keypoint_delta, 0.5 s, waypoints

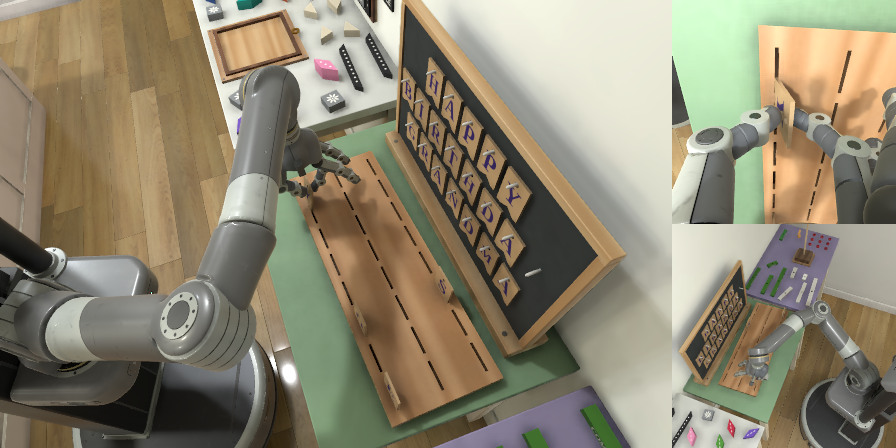R -130 770 581, 9 100 3, 93 -9 36, 6, tips 0 -15 176, 30 105 171, 0 14 178, -30 106 171. Base. Camera 851, -7 85 53, 100 8 0

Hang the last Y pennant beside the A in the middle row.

R500500500484502494516498506t500491500i500517487m500509500r500517487 B500500500
